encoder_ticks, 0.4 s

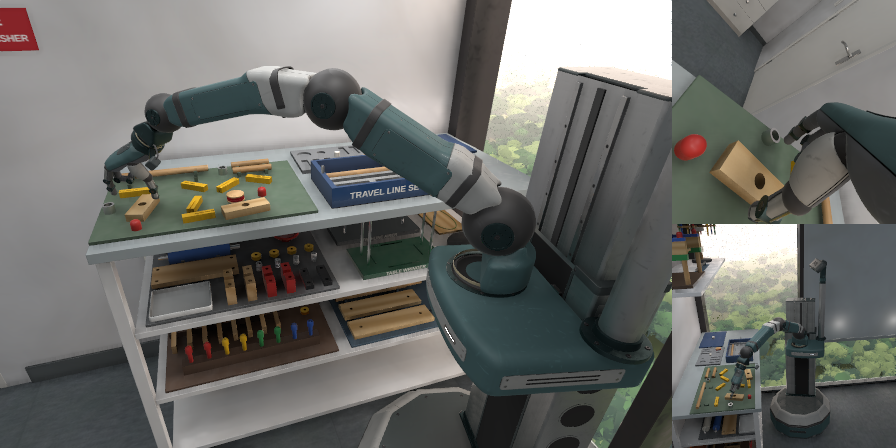R joints 24 53 52 31 -22, 774 -318 62, 5 -27 -96, 99 -12 8, 55, tips 15 -1 124, 15 94 125, 7 43 74. Torso joints 472. Base. Camera 378 573 460, -7 -87 -49, -100 8 1
2322,2649,2637,2405,1798,55,15,-1,124,15,94,125,7,43,74,472,0,0,2048

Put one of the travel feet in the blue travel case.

2325,2683,2564,2483,1721,55,15,-1,124,15,94,125,7,43,74,472,0,0,2048
